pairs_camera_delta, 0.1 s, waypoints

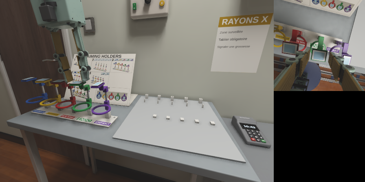R -224 -59 461, 8 94 34, 98 -1 -21, 57. Camera 284, -1 -95 -31

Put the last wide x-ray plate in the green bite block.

position x=-3 y=-14 z=-3 rotation rx=+0.5 ry=+0.5 rz=-0.5 grip=+40
